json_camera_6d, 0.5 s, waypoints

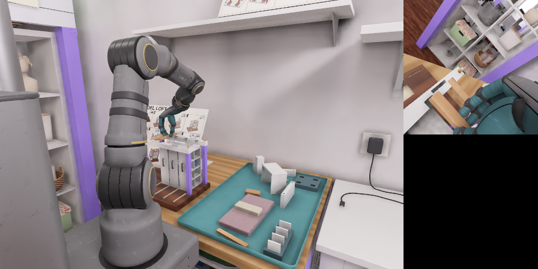R -126 -2 913, 1 96 27, -85 -13 50, 11, tips 13 27 104, 20 51 105, 5 50 106. Base. Camera 438, -2 -97 -26
{"arm": {"position": [-0.126, -0.002, 0.913], "rotation": [-0.520, 0.230, -0.822, -0.854, -0.133, 0.503], "gripper": 0.011, "thumb": [0.013, 0.027, 0.104], "index": [0.020, 0.051, 0.105], "middle": [0.005, 0.050, 0.106]}, "base": [0.000, 0.000, 0.000]}

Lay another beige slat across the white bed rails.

{"arm": {"position": [-0.124, 0.004, 0.914], "rotation": [-0.520, 0.219, -0.825, -0.854, -0.137, 0.502], "gripper": 0.000, "thumb": [0.012, 0.031, 0.103], "index": [0.020, 0.050, 0.104], "middle": [0.005, 0.048, 0.104]}, "base": [0.000, 0.000, 0.000]}
